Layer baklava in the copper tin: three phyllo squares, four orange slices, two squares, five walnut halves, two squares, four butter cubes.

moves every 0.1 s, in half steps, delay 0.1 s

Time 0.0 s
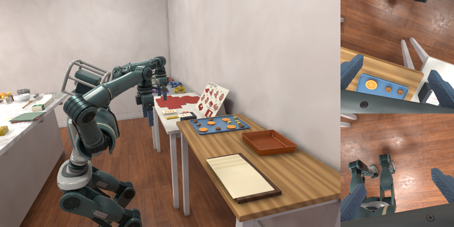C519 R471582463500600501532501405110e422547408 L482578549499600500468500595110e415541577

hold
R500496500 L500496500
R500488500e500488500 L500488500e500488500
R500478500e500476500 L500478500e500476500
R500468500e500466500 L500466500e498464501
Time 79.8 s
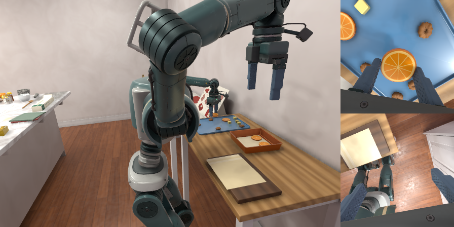C519 R561534380500600501509501400110e501498339 L570618570500600500433500425055e496554583

L547498404e576484483
L547498404e575482479
L547498402
L547498404
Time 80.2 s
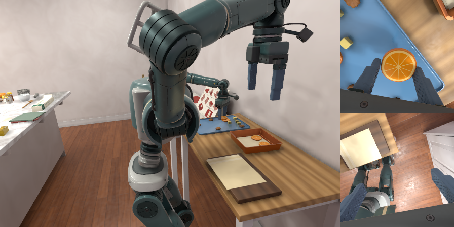C519 R561534380500600501509501400110e501499339 L579617549500600501433500425055e512551580

L547500404
L547500404
L548498403
L547498407
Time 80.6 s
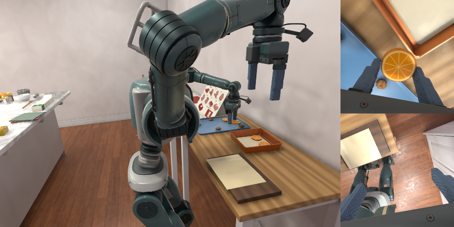C519 R561534380500600501509501400110e501499339 L589616529499600501433500425055e530548571

L538498419499500498500e558494451
L530498438e547490456
L518500465e524496476
L506500488
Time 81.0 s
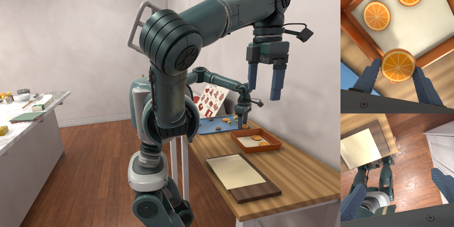C519 R561534380500600501509501400110e501499339 L598616511500600501434500425055e543547561

hold
hold
L500528500
L500558500
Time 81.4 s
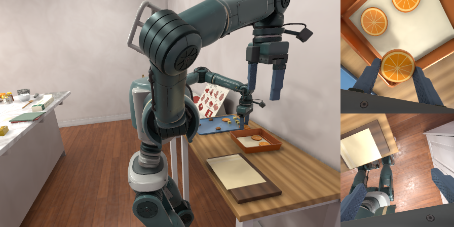C519 R561534380500600501509501400110e501499339 L599616510500600500434500425055e544547560

L500574503
L500572503
L500560500
L499546498
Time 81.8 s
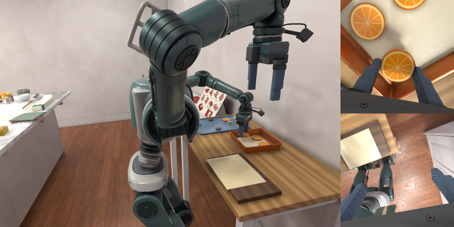C519 R561534380500600501509501400110e501499339 L599630510500600500434500425055e546554559

L499526498
L500508500
hold
hold
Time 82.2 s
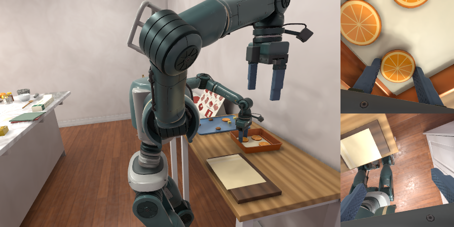C519 R561534380500600501509501400110e501499339 L599636510500600500434500425055e546557558

L500498500500500500509
hold
L500500500
hold
hold
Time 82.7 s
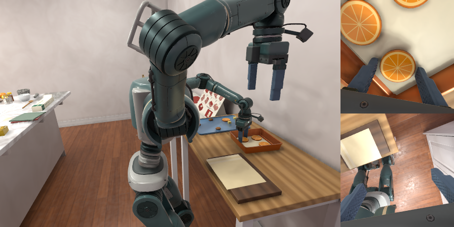C519 R561534380500600501509501400110e501499339 L599636510500600500434500425064e546557558

hold
L500474500
L500444503
L501420507e487460513
L500414516500500500510e484454512
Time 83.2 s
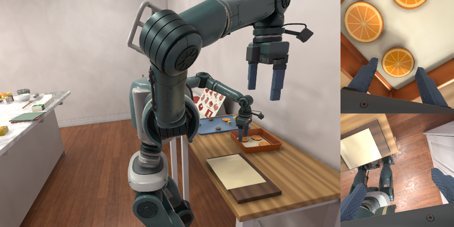C519 R561534380500600501509501400110e501499339 L599630510500600500434500425064e545554559

L499436547
L496470582
L495492601
L495506603
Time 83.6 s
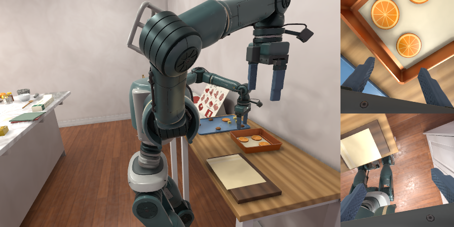C519 R561534380500600501509501400110e501499339 L598617520500600500433500425074e539548564

L495510603
L495508603
L495508603
L495508603
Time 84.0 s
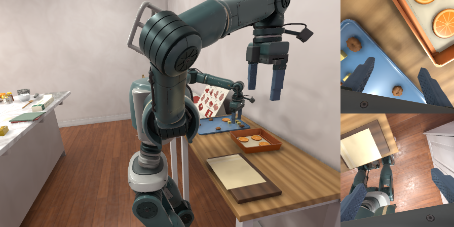C519 R561534380500600501509501400110e501499339 L597618542500600500433500425074e529550572

L495508603501500502500e471502515
L495508603e480500510
L497508602
L494510602
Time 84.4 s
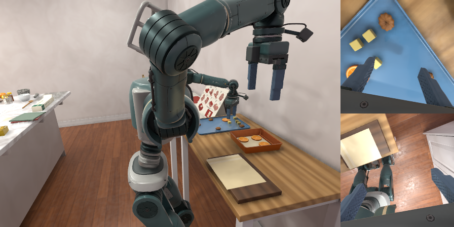C519 R561534380500600501509501400110e501499339 L596620564500600500433500425074e523551575

L496514598
L497522589
L496532567
L498536542
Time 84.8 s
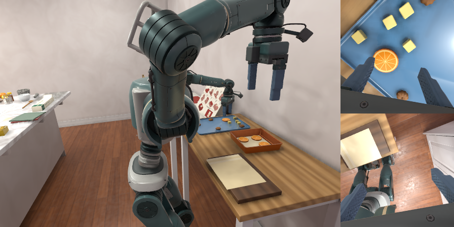C519 R561534380500600501509501400110e501499339 L595623585500600499434499425074e522554576

L499524521
hold
L500500500
hold
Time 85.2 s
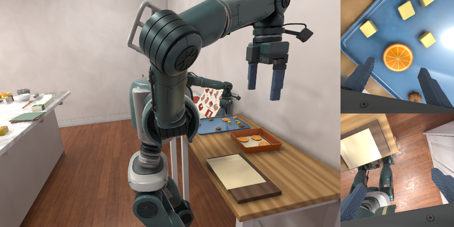C519 R561534380500600501509501400110e501499339 L595629591500600499433499425074e523556575

L500502500
L502516496
L502532493
L502538496
